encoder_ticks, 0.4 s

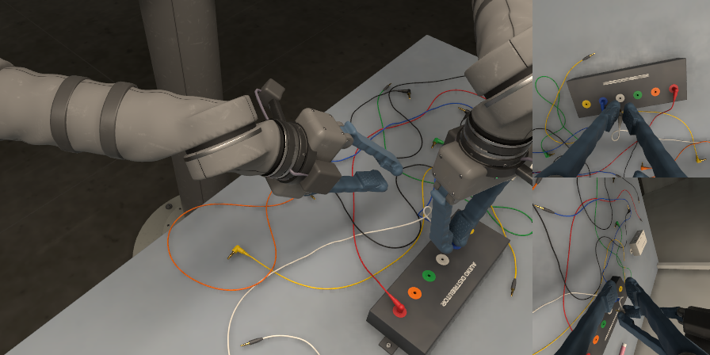R joints 76 22 -86 81 130 -47 -128, 577 133 119, 0 84 -54, 1 54 84, 14. L joints 79 22 -73 60 114 -118 80, 674 181 81, 0 1 -100, 9 -100 -1, 6. Camera 923 -160 594, -62 23 -75, 36 93 0
2909,2293,1068,2972,3529,1511,594,14,2946,2296,1214,2730,3344,709,2964,6

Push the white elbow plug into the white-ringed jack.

2895,2289,1078,2960,3534,1506,573,14,2929,2277,1218,2687,3295,744,2921,0
